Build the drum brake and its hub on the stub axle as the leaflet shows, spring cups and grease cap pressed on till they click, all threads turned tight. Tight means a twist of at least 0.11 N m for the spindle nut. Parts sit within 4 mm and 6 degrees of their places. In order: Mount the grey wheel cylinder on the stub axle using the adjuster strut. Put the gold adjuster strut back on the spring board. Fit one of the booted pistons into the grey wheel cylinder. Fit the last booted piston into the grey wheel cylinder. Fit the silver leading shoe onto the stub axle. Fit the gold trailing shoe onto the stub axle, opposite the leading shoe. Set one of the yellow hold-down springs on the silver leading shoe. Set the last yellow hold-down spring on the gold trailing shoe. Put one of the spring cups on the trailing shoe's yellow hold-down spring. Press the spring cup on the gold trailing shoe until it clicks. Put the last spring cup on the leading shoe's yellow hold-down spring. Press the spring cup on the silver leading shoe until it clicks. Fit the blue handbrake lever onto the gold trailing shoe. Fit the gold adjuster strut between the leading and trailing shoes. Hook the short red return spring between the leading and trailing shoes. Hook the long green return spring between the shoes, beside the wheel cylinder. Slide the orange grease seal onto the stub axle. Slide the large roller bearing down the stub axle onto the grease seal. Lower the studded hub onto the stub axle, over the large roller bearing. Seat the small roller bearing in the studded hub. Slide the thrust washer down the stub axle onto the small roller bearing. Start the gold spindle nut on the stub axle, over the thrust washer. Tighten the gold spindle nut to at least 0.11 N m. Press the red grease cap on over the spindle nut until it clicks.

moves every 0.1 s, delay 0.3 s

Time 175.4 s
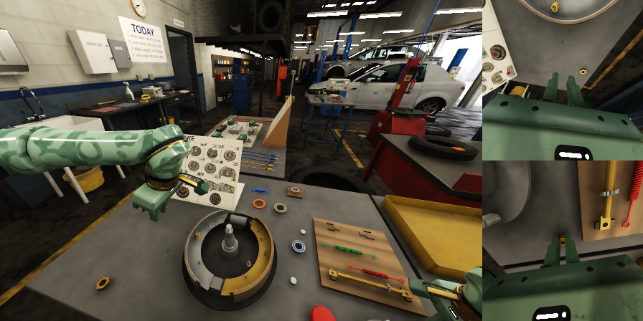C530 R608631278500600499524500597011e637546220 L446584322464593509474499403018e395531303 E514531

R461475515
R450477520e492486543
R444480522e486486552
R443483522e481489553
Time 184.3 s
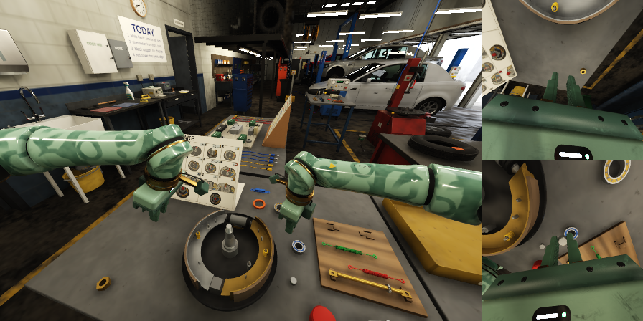C530 R536607329500600501559499580017e590537283 L446584322464593509474499403018e395531303 E514531

R479508484499489501500
R490510492499495501500
R497506497500498500500
hold
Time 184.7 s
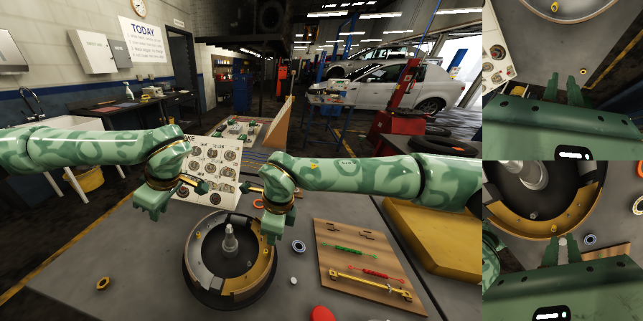C530 R520602317500600501531499595017e583533286 L446584322464593509474499403018e395531303 E514531

hold
hold
R500500500
hold
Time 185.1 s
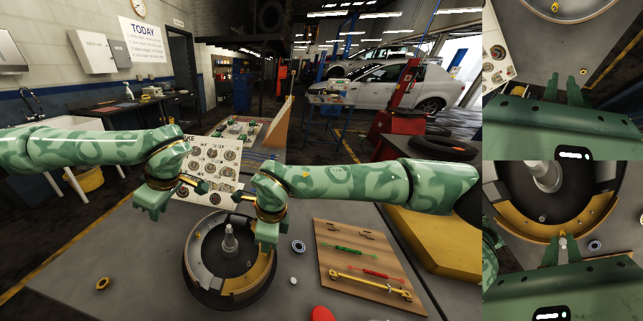C530 R517605314500600500526500597017e581535286 L446584322464593509474499403018e395531303 E514531

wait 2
R500500499
R500502499
R500505499
R500508500
R500509500
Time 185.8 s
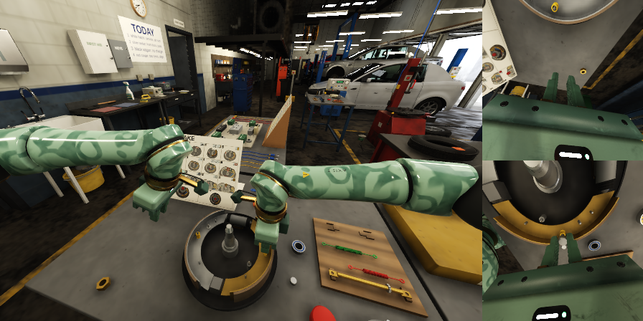C530 R517605314500600500526500596017e581535286 L446584322464593509474499403018e395531303 E514531

R500507499
hold
hold
hold
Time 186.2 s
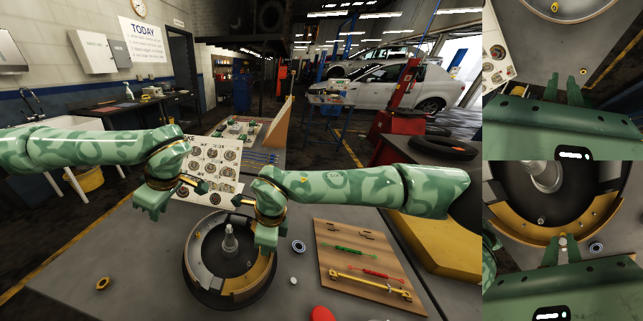C530 R517608314500600500526500596017e581537287 L446584322464593509474499403018e395531303 E514531

hold
hold
R501502500500500500510
R501502500500500500508
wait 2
R500495499
R500489499
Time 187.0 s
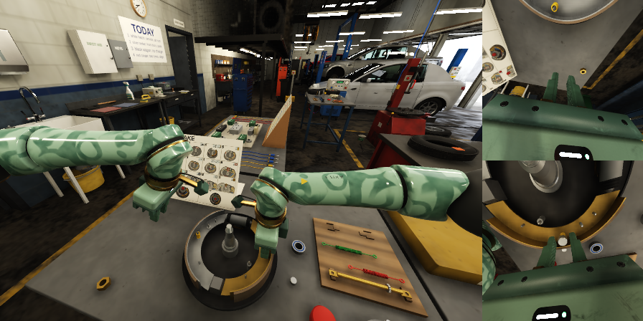C530 R517609314500600500526500596026e581538287 L446584322464593509474499403018e395531303 E514531

R500489499
hold
hold
R500499500500500500482
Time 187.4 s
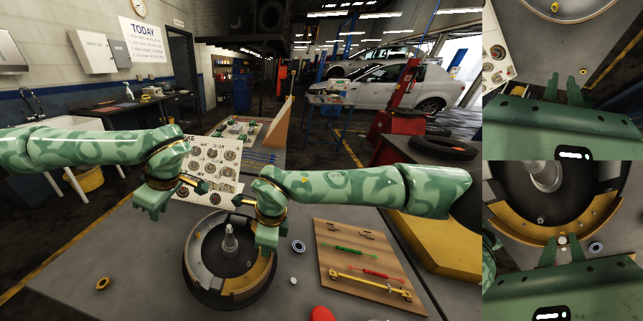C530 R517607314500600500526500596025e581536286 L446584322464593509474499403018e395531303 E514531

hold
hold
hold
R500500499
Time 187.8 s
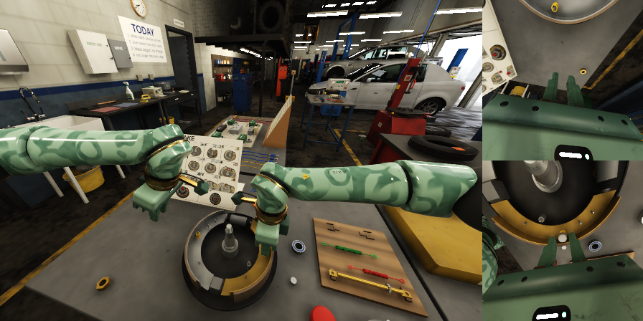C530 R517606314500600500526500596023e581535286 L446584322464593509474499403018e395531303 E514531

R500502499
R500504500
R500506500
R500507499
R500509499
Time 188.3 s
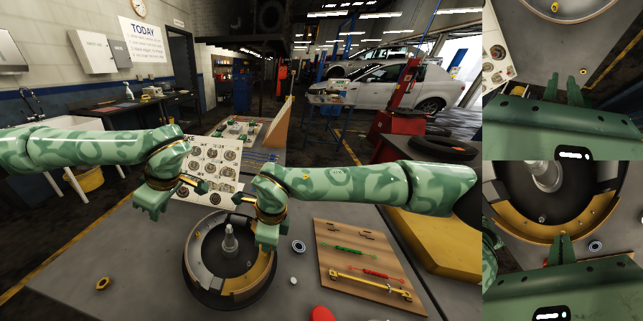C530 R517606314500600500526500596004e581536286 L446584322464593509474499403018e395531303 E514531

R500510499
R500503499
R500497499499500500522e501502500
R500495499
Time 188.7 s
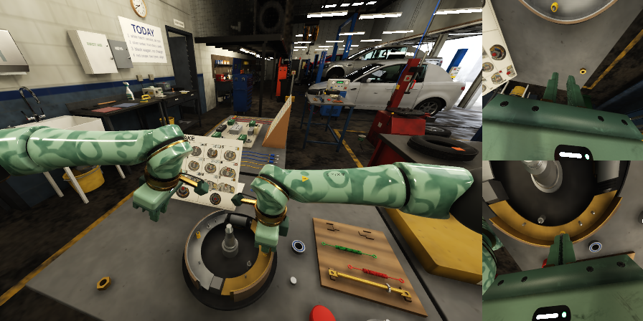C530 R517607315500600501526499596004e581536287 L446584322464593509474499403018e395531303 E514531

hold
hold
R500501500
R500506500
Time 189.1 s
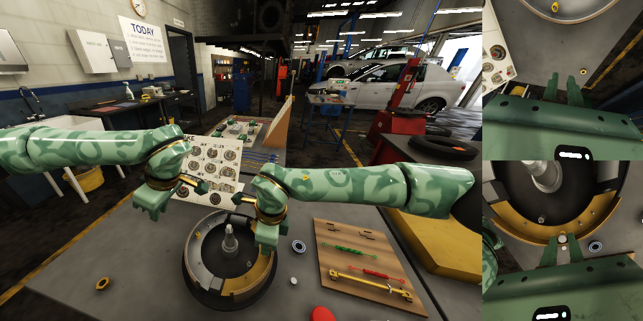C530 R517606314500600500526500596026e582536286 L446584322464593509474499403018e395531303 E514531

R500509499
R500506499
hold
R500500500
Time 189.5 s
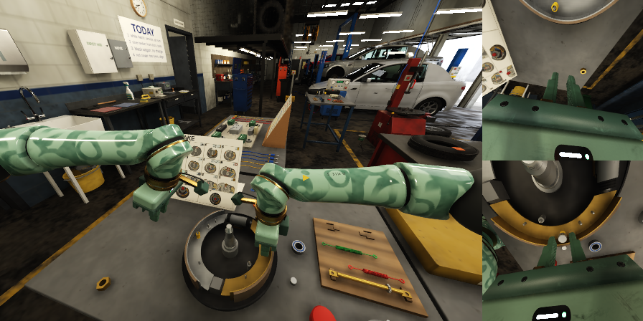C530 R517607314500600500526500596026e581537287 L446584322464593509474499403018e395531303 E514531

R500500500500500500484
hold
hold
hold
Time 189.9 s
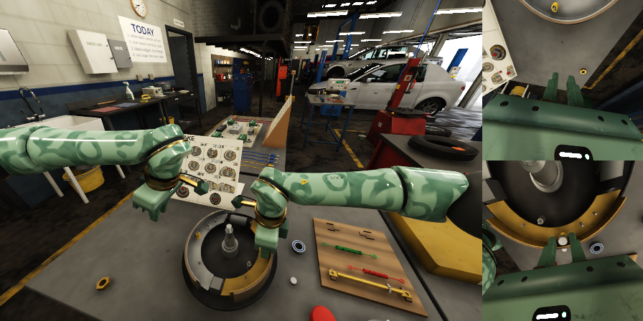C530 R517609314500600500526500596026e581538287 L446584322464593509474499403018e395531303 E514531

hold
hold
R500498500
R500497500
R500496500
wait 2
R500496500500500500510
R500496500500500500507
hold
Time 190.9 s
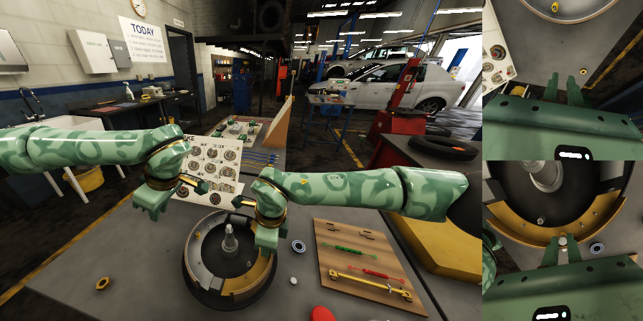C530 R517609314500600500526500596017e581538287 L446584322464593509474499403018e395531303 E514531

hold
hold
hold
R500494499 L509499498500502499500
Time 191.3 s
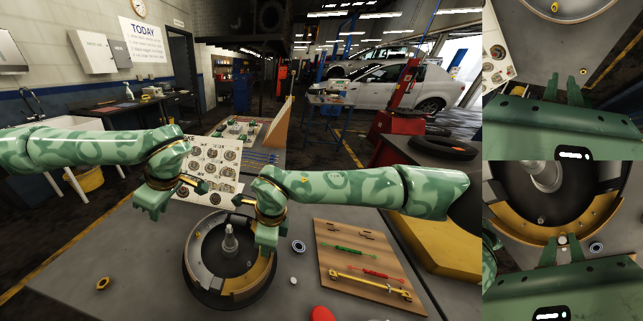C530 R517608314500600500526500596024e581538287 L446584322464593509474499403018e395531303 E514531

R502486499 L521500496500503497500
R512480497 L538500493499506495500
R525478495 L552501491498508494520
R540481492 L561501489497509494500
R552486489 L564501488497510493500
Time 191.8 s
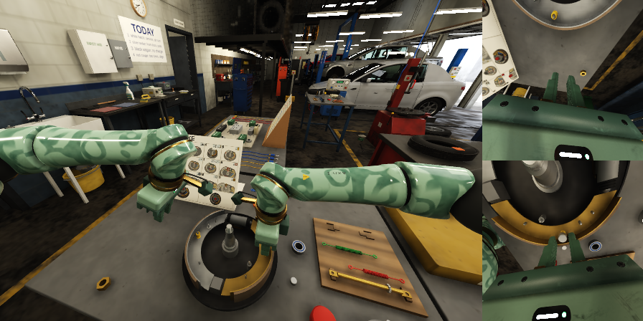C530 R518605314500600500526500596024e582536286 L451584321466593510472500404018e398531305 E514531

R558490488 L564503488497510492500
R560490488 L563506487497510492500
R560491488 L561512488497510493500
R560492488 L560518488496510493500
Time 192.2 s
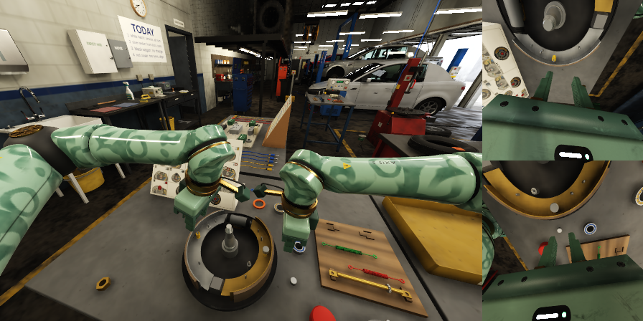C530 R533597311500600500526500596024e596530279 L476585317476596510459499409038e416534315 E514531

R561492487 L559524488496510493500
R561491487 L557528489497509493500
R561491488 L553532490497509494500
R561491488 L549535490496508494500
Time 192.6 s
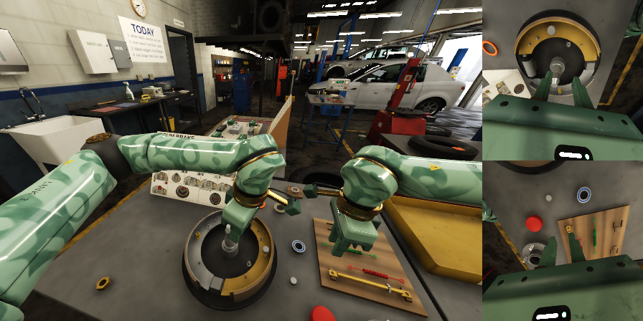C530 R560593306499600500526500596024e616528262 L503590312487599507446499416038e438540320 E514531

R561491488 L542540492497507495500
R561491488 L534543494498506496500
R558492488499500499500 L523535495499504497500
R553492489 L513523497500502498500
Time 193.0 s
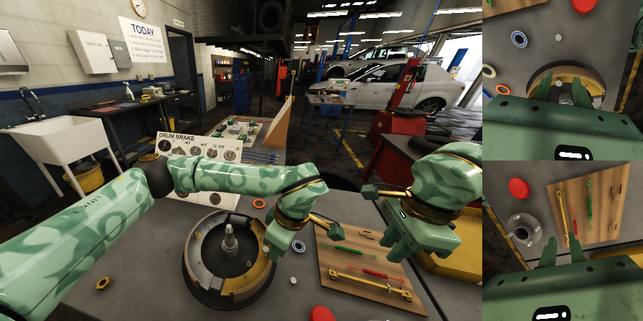C530 R586589301499600500526500597024e628528243 L526603307495600502435499424038e457552318 E514531

R541493492 L506511499500501498500
R526496495
R513498497 L499500501
hold
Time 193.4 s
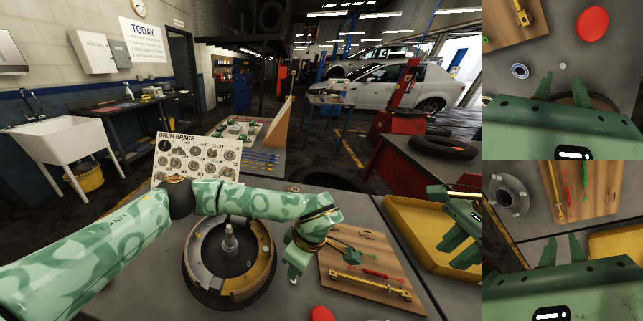C530 R611586296499600500526500597024e634530227 L537618305499600500431499428038e465562314 E514531

hold
hold
hold
hold
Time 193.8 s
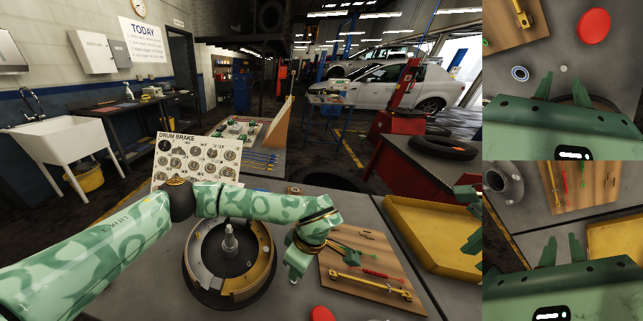C530 R618585294499600500526500597024e634530224 L538619305500600500430500428038e465563314 E514531

hold
L499512499
L499525498
L499527499
L499523499
L499517499
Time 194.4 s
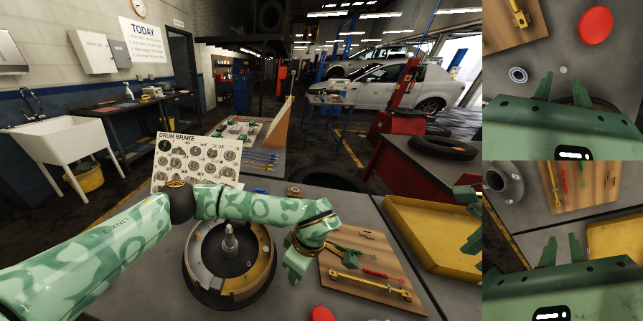C530 R618585294499600500526500597024e634530225 L538623304500600500430500428038e465564314 E514531

L499512499
L500506500
hold
hold
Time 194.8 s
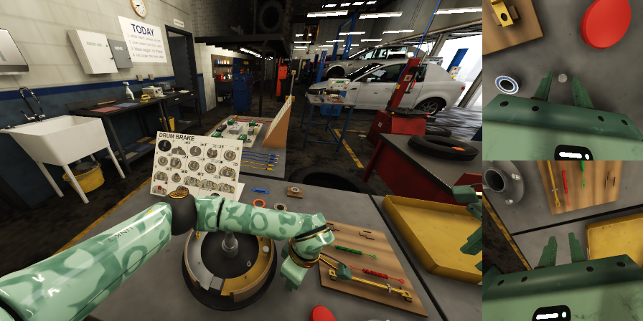C530 R618585294500600500526500597024e634530225 L537632304500600500430500428038e465570312 E514531

L500499499500500500472
hold
hold
hold
hold
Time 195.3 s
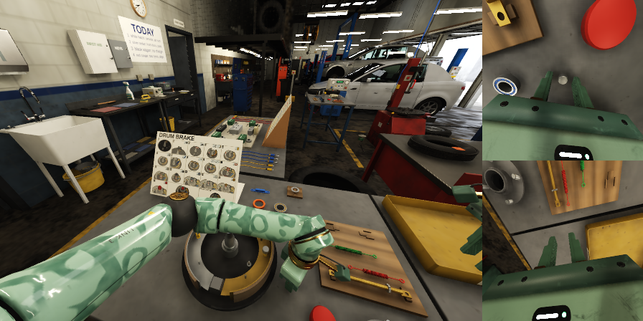C530 R618585294500600500526500597024e634530225 L538633304500600500430500428033e465571312 E514531

hold
L499493500
L498484500
L493471499500499500500
L487460497500498500500
L481453496500497500500
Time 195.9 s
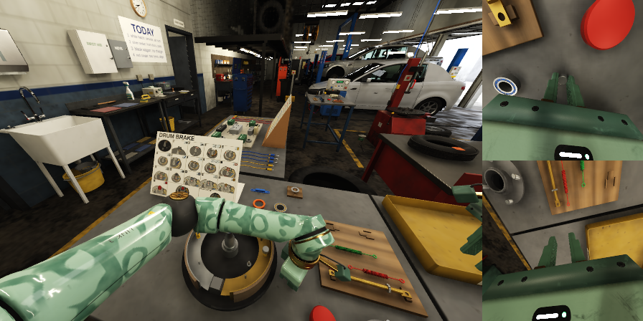C530 R618585294499600500526500597024e634530225 L537632304500600500430500428017e465570312 E514531

L474451496499495501500
L466455498499494501500e472479509
L459463499499493501500
L452473501500491501500
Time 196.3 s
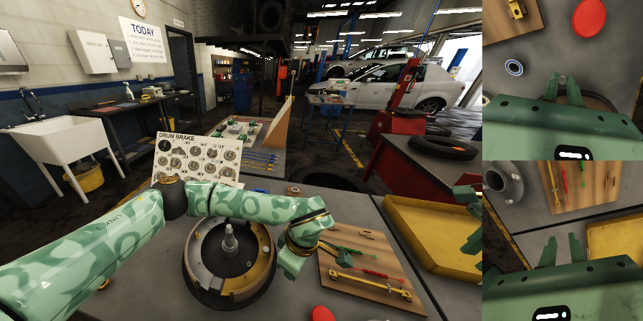C530 R618585294499600500526500597024e634530225 L532616303501600501433501426017e460561316 E514531

L447481505500489501500
L446484510499489501500
L445486514499489501500
L447491518500489501500
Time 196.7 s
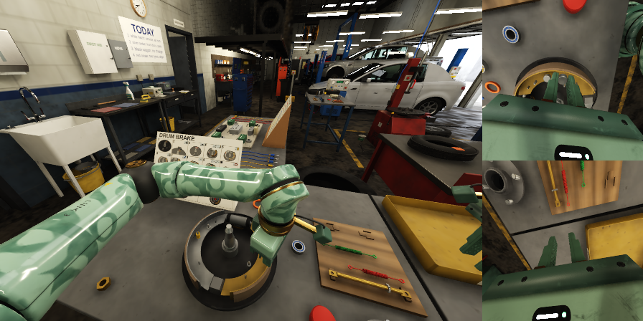C530 R618585295499600500526500597024e634530225 L515600303501600500441501419017e444554320 E514531

L449497523500489501500
L452505528500490501500
L454514532500490500500
L461521530500491500500
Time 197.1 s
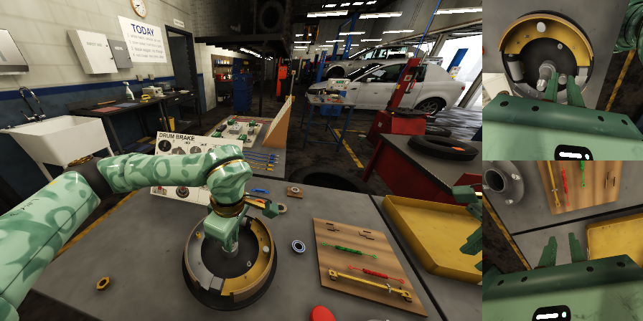C530 R618585295499600500526500597024e634530225 L492594309501600500456500410017e420551317 E514531

L469523526500492501500
L482520516
L492514507501498500500
L497507503
